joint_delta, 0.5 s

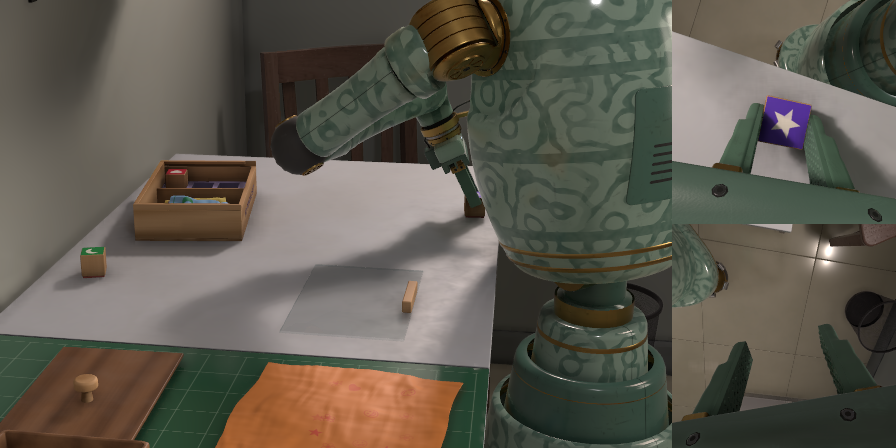R joints 84 64 -73 118 123 -117 21, 439 -300 148, 0 0 -100, 94 -34 0, 58. L joints 57 30 -76 123 101 -98 -11, 295 15 36, -25 -36 -90, -81 59 -1, 35. Torso joints 273. Base. Camera -1177 1240 650, 80 -51 -33, -54 -84 0

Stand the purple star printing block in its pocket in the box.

R501499500500500499501500 L559543536556572483583489 B500500500
